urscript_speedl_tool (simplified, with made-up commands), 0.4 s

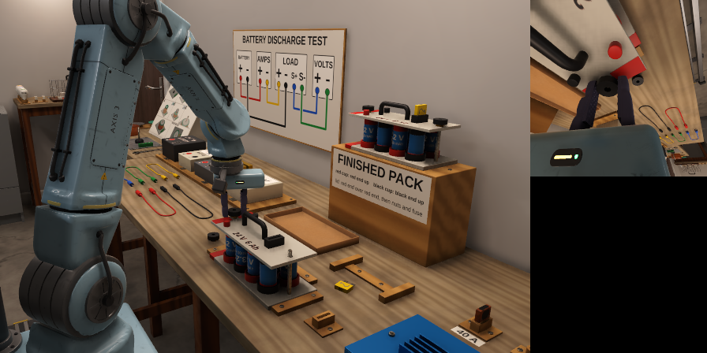R -78 362 926, 1 100 0, -99 1 -15, 27. Camera 467, 0 29 96, 100 0 0

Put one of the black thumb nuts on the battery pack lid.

speedl(in_tool([-0.025, -0.009, 0.001, -0.01, 0.02, 2.00]), a=5)
rq_move(192)
